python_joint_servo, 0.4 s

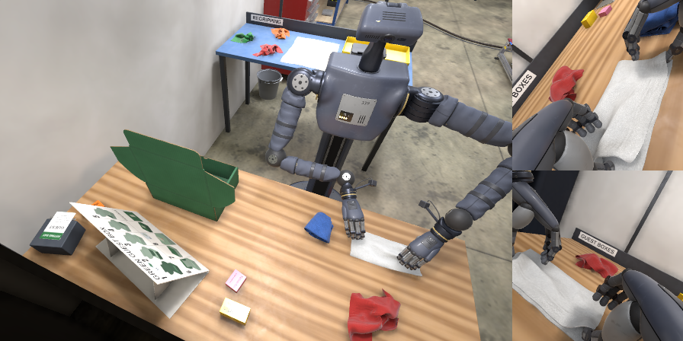R joints 28 10 -83 103 -33 -67 88, 426 139 31, 40 34 -85, 87 15 47, 40, tips 15 19 124, 21 75 125, 4 75 125, -12 75 122, -28 77 109. L joints 91 72 -128 106 85 -17 -9, 465 321 33, 0 0 -100, -76 65 0, 50, tips 15 -14 124, 21 -79 125, 4 -80 125, -12 -80 122, -27 -82 109. Torso joints 723. Base. Camera 1003 -134 962, -62 -18 -76, -30 95 2
right.servo_j([0.489, 0.183, -1.455, 1.790, -0.573, -1.166, 1.542])
right.gripper.move(0.040)
right.move_thumb(0.015, 0.019, 0.124)
right.move_index(0.021, 0.075, 0.125)
right.move_middle(0.004, 0.075, 0.125)
right.move_ring(-0.012, 0.075, 0.122)
right.move_little(-0.028, 0.077, 0.109)
left.servo_j([1.580, 1.263, -2.231, 1.848, 1.482, -0.304, -0.156])
left.gripper.move(0.050)
left.move_thumb(0.015, -0.014, 0.124)
left.move_index(0.021, -0.079, 0.125)
left.move_middle(0.004, -0.080, 0.125)
left.move_ring(-0.012, -0.080, 0.122)
left.move_little(-0.027, -0.082, 0.109)
torso.move(0.723)
base.move(0.000, 0.000, 0.000)

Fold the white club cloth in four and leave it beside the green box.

right.servo_j([0.461, 0.192, -1.475, 1.832, -0.603, -1.201, 1.540])
left.servo_j([1.477, 1.278, -2.114, 1.838, 1.525, -0.335, -0.244])
left.move_index(0.021, -0.079, 0.124)
left.move_middle(0.005, -0.080, 0.125)
